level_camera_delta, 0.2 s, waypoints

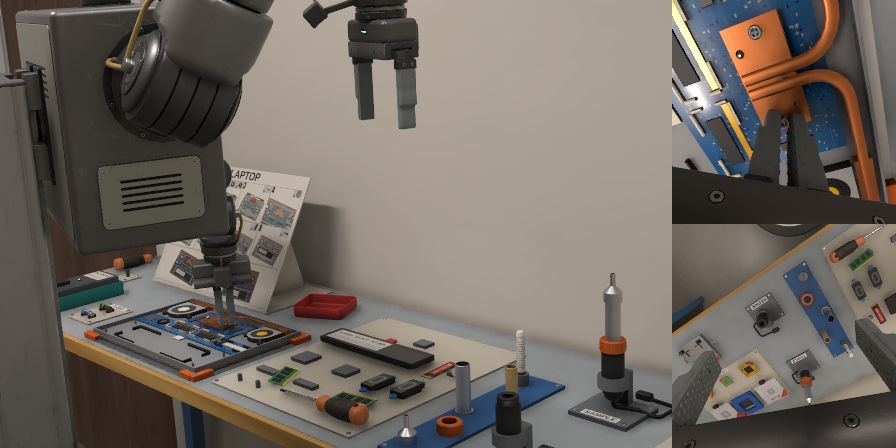R 53 165 1310, 0 100 0, -39 0 92, 110. L -256 622 1910, 0 100 0, 98 0 18, 7. Base. Camera 1457, -1 23 97, 100 6 0

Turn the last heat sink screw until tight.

R500500500 L500500500500558500498 B500500500
